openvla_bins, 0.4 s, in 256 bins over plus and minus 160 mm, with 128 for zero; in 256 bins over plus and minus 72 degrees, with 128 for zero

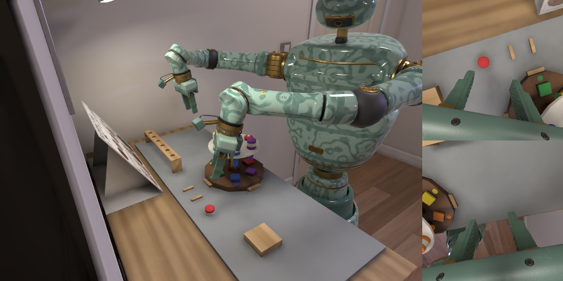R -81 -131 1035, 20 83 52, -54 -35 77, 46. L 13 80 720, -25 86 44, -2 -46 89, 54. Base. Camera 550, -5 -89 -45

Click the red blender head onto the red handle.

128 128 128 128 128 128 106 127 182 136 127 126 124 126 128 128 128
